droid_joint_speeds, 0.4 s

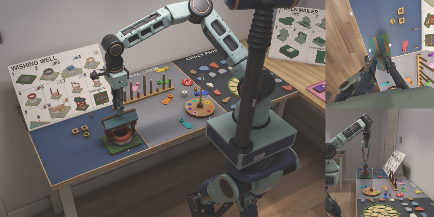R joints -14 50 68 90 -47 73 -2, 330 438 995, 0 0 -100, 100 2 0, 25. Torso joints 357. Base. Camera -831 871 1957, 69 -38 -62, -48 -88 0

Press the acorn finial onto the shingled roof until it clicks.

[0.00, -0.03, 0.02, -0.03, 0.03, 0.04, -0.02, 0.82, 0.000, 0.000, 0.000, 0.000]
